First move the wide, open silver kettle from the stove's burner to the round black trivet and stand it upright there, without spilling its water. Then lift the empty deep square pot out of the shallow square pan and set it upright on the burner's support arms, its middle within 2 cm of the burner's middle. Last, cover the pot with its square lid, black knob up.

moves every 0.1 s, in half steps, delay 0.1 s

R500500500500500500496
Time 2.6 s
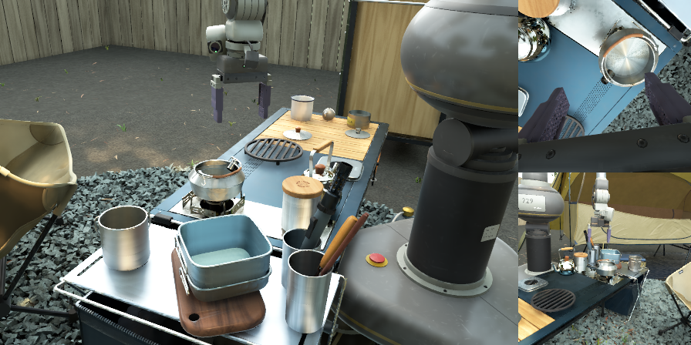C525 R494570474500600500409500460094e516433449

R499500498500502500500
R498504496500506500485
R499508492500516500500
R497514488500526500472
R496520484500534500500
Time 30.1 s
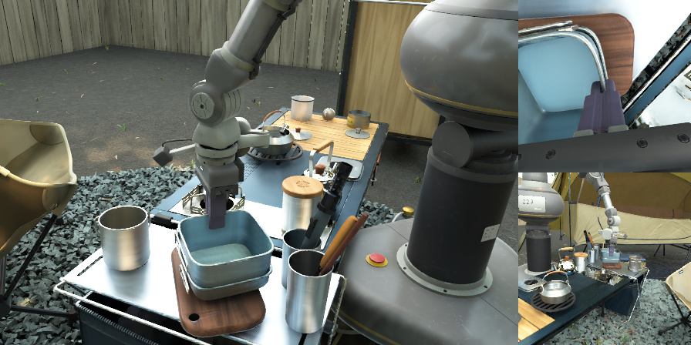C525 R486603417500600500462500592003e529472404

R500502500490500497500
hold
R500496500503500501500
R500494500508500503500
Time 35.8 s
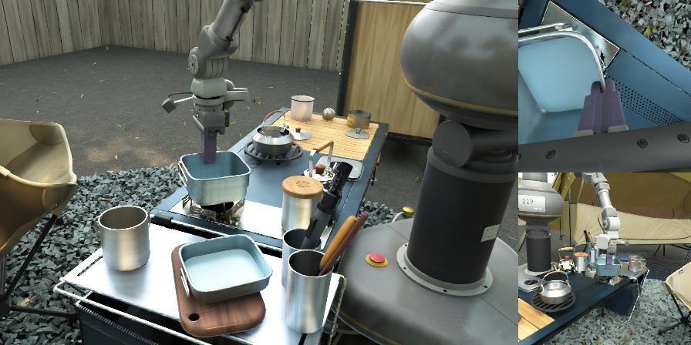C525 R476602486500600500462500592003e518479452

hold
hold
hold
R502494499
R502482499
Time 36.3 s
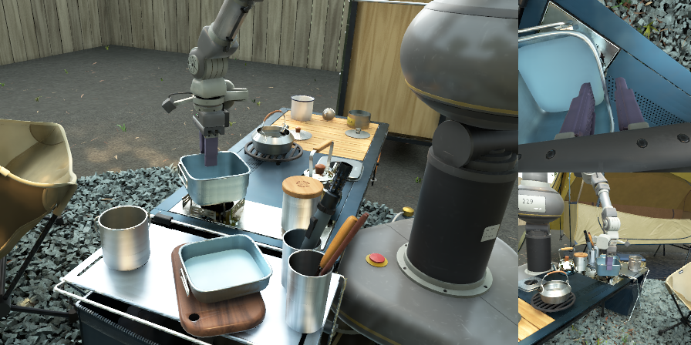C525 R476602486500600500462500592028e518478452

R503460501500496500500e490460485
R503432503500488500500e485434478
R520416511502478499500e481410486
R546410522502466499500e484388502
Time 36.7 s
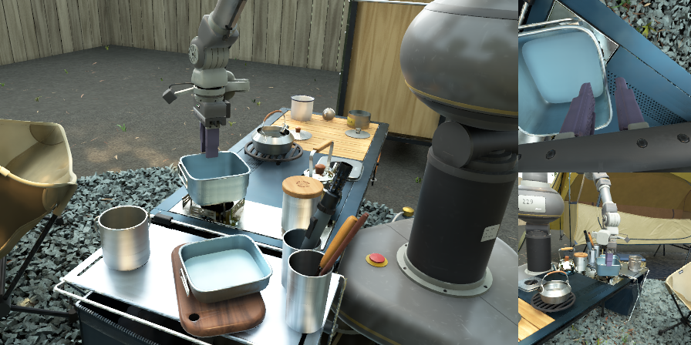C525 R476595487500600500458500591028e516473450

R575428534499458498500e491390525
R595454543499454498500
R604484548499452498500
R609504551499452498500
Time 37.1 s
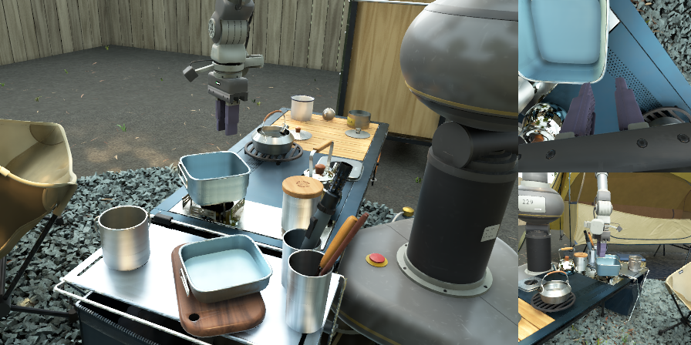C525 R490584493499600500435499576028e514453456

R612518552499452498500
R614526553499454498500
R614532553500454500497e543488647
R614536553500454500500e567498674
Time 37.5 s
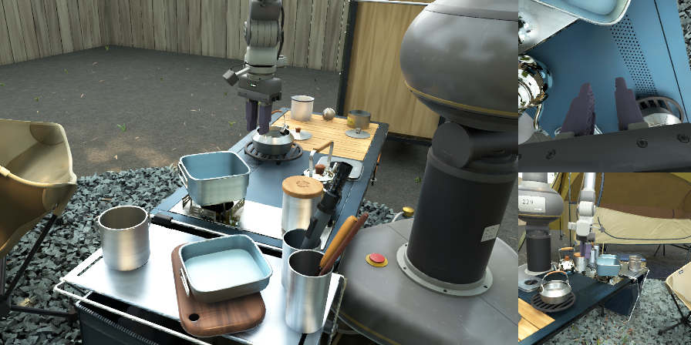C525 R507587501500600500419500559028e517449471

R614538553500452500500e590510690
R614540553499452498500e619524696
R614542551499452498500e626534671
R612544552500452500500
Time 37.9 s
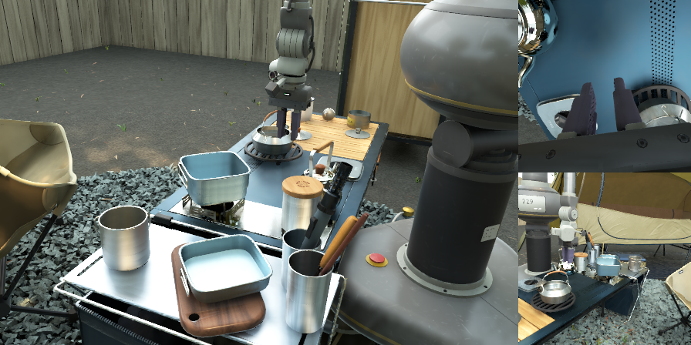C525 R528594511501600500405501531025e536452509

R608544553499454503500
R608544553499454503500
R610546552498454501497
R610548552500454500500
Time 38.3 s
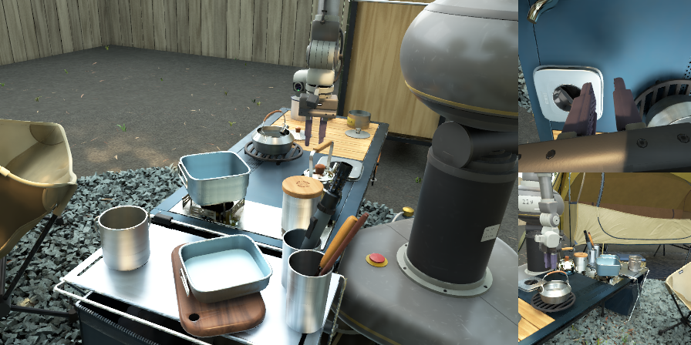C525 R544601519500600500400500508025e550457523

R601550547500456500500
R585554539500458500500
R561552527500466500500
R534546514
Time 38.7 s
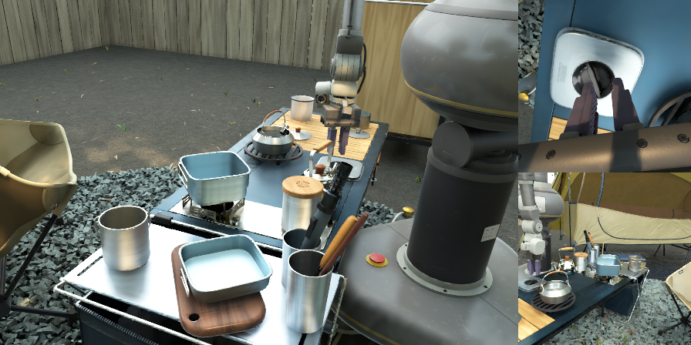C525 R560610527500600499402500482022e565466531

R513532505502490499500
R503518503
hold
hold
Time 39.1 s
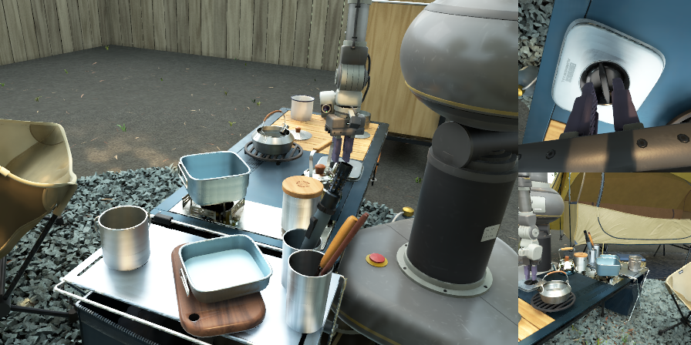C525 R563615528500600500403500475022e568472531

hold
R500512500
R501524502
R501532502
R499530503
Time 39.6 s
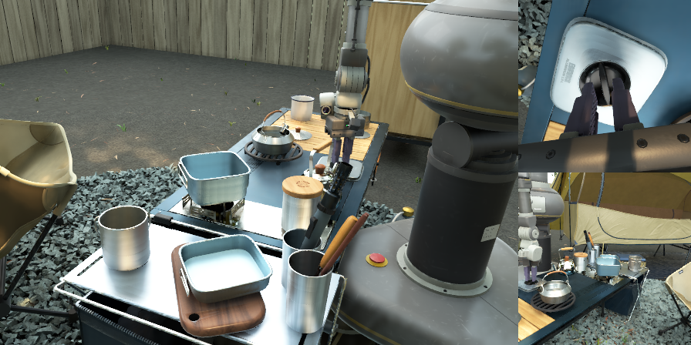C525 R563618528501600500403501476022e567475530

R500520500
hold
hold
R500500500501500502478
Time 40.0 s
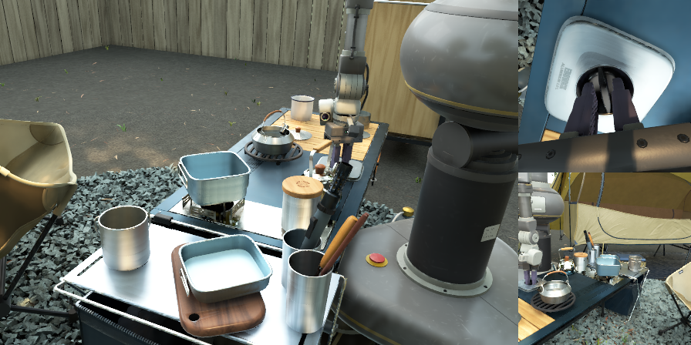C525 R563621529501600500403501476022e567478529

hold
hold
hold
hold
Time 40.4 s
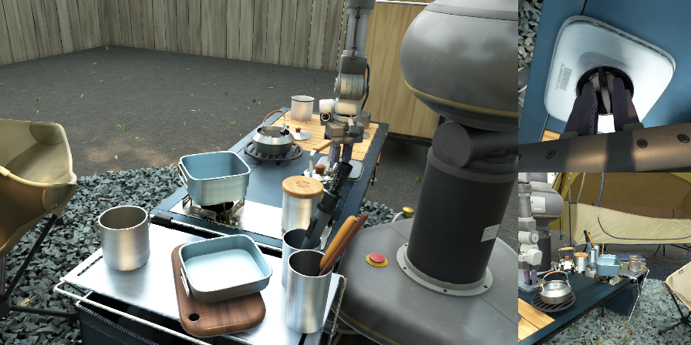C525 R563621529500600500403500476018e568478530

hold
hold
hold
R500486500
R499472498500496500500
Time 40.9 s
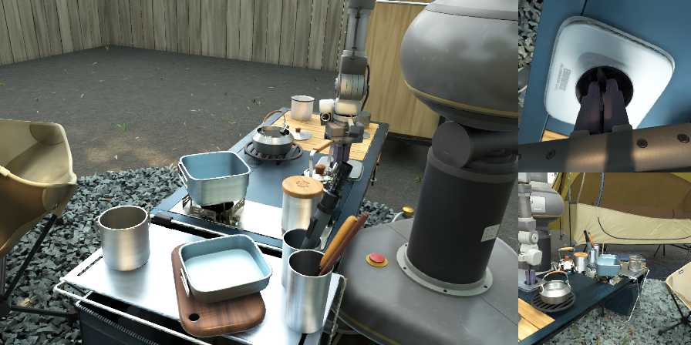C525 R563621529500600500403500476008e568478530

R494442496500492500500
R488416492500488500500
R479392487499486498500
R470378480497482499500
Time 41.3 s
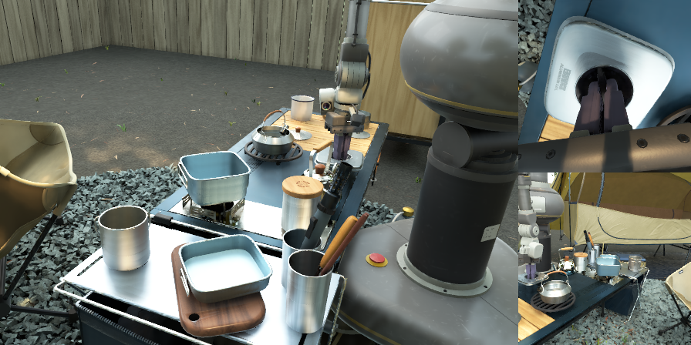C525 R562609528500600501405500470008e567466532

R464372476497480499500
R460372471497480499500
R450378468499480498500
R436386466500478500500
